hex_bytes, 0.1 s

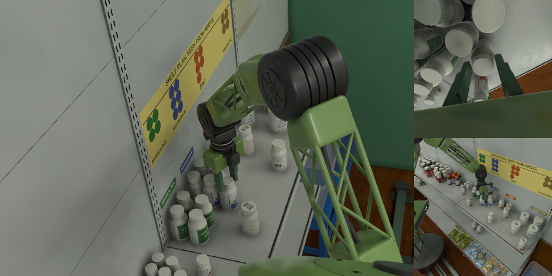R -64 1061 1145, 0 100 0, 70 0 71, 45. Base. Camera 1145, -7 61 79, 99 11 0

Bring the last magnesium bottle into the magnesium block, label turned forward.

8027FE7A880080080081E800800800
